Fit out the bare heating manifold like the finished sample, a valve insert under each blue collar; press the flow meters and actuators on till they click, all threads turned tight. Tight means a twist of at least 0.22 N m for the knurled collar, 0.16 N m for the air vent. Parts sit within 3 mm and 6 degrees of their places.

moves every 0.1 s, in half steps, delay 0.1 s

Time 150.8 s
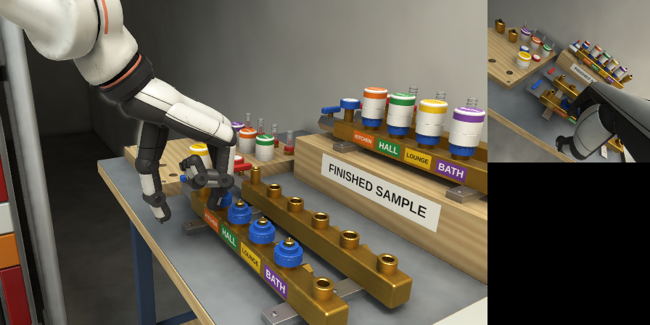C520 R481565391501600500587499549033t521528677i520602678m509562605r486557594l469555585e358465360

R495502571
R525500561i500504501
R544500535
R548500496
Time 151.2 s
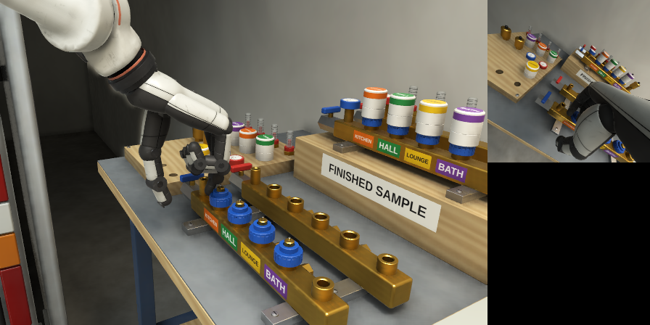C520 R484566403500600499587500550035t521528677i522605678m509562606r486557594l469555585e364464359

R543500463
R526498439
R504498424i499497499
R476498434i499491498
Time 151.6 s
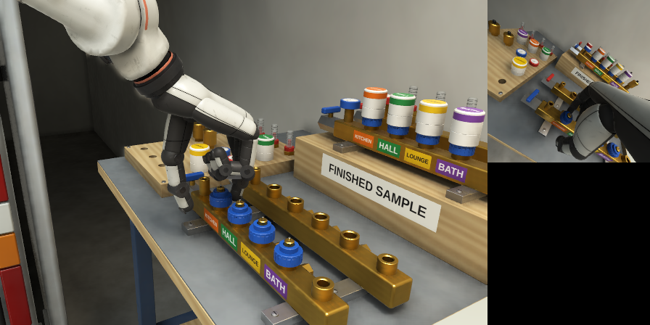C520 R490566393500600500587500550038t521528677i521612679m509562606r486557594l469555585e368464361

R456500460i500490498
R448500502
R453500534i500500501
R475500559i500501501
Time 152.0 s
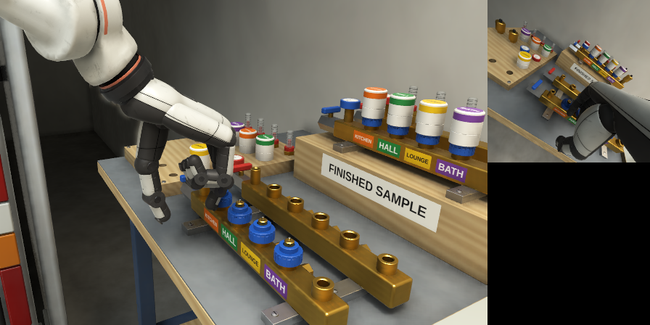C520 R481566390501600500587499550034t521528677i521603677m509562605r486557594l469555585e360465361

R497500570i500503501
R525500561i500505501
R544500535t500502500i500502500
R551500497t500504499i500495499m500500499r500500499l501500499
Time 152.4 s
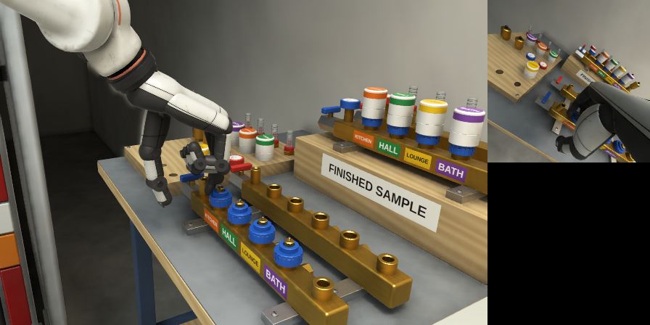C520 R483566403500600499587500550034t521528677i522605678m509562606r486557594l469555585e361465359

R547500470t500502500i500497500m500499500r500500499l501500500
R536500475t500504500i500497500m500500499
R525500490t501511499i501487498m500500496r500500497l500501497
R517498500t502520496i502478495m500500495r500500496l501500496
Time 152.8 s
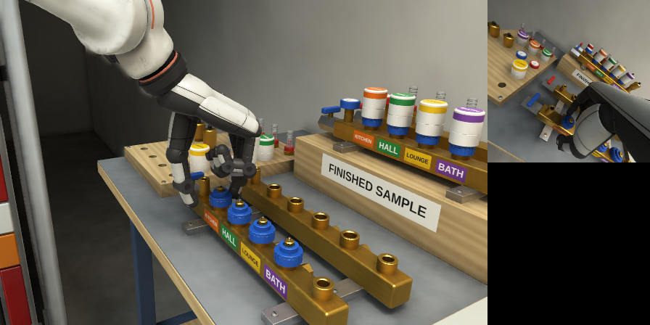C520 R491566400500600500587500550029t521532676i522603678m509562605r486557593l470555584e371464361

R511498502t502526493i503473493m500500495r500500496l501501496
R506498501500502500500i502477493m500500495r500500496l501501496
R502496499500504500500t501523493i502475492m500500496r500500496
R502498499501506497500m500500496r500501496l500501497
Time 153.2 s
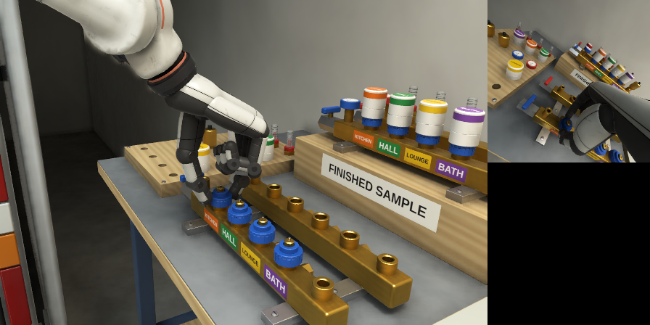C520 R493566401499600500587501549013t522543675i522593676m509562597r486557587l470557578e373464362

R501498497501506497500t502525493i504475493m500500496r500501496l500501497
R499498498500510500500t502526492i504476493m500500496r500501496l500501497
R499500498500518500500m500501496r500501496l500501497
R499500498500526500500
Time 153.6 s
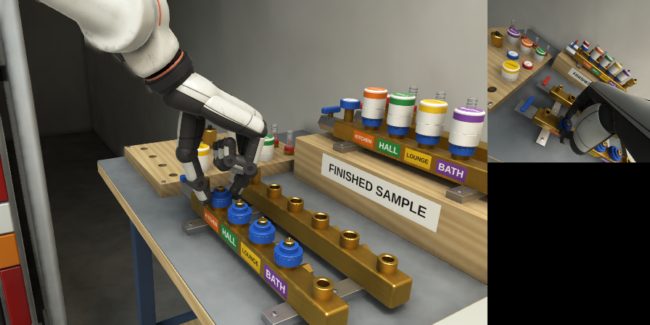C520 R493566401499600500590500543012t522543675i523592677m509562592r486558583l469558575e372464361

R501500497500532500500i503475492m500502498r499502498l500501498
R501500497497538499500
R501500497497538499500
R501500497499538498500t505525492r500502499
